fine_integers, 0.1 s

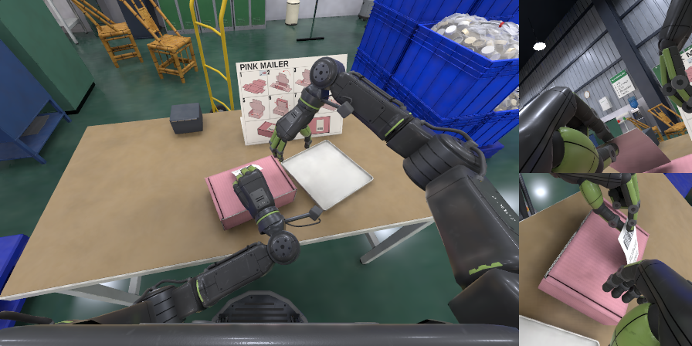R 526 -104 950, 5 -17 -98, -38 91 -18, 75, tips 15 2 124, 21 92 125, 4 92 126, -12 92 122, -28 93 108. L 442 30 948, 81 32 -50, -40 -33 -86, 0, tips 16 -41 123, 17 -52 124, 6 -45 62, -10 -42 56, -22 -42 51. Base. Head 0 52. Camera 98 -1 1393, 61 0 -79, 0 -100 0
52554,-10445,95025,-6087,30529,-2801,7506,1512,167,12415,2090,9157,12533,428,9189,12568,-1211,9220,12170,-2800,9338,10773,44216,2950,94775,-19150,10808,-7970,0,1627,-4101,12260,1737,-5174,12367,626,-4518,6243,-1000,-4241,5616,-2189,-4208,5076,0,0,0,-17,9083

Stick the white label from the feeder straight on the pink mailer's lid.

52470,-9880,94951,-6094,30536,-2813,7523,1517,141,12456,2066,9128,12530,429,9165,12567,-1215,9202,12170,-2800,9352,10783,43979,2874,93816,-19153,10818,-7962,44,1886,-4901,11961,1867,-4275,11983,624,-4520,6234,-1012,-4265,5614,-2152,-4209,5063,-4,-2,1,9,9074
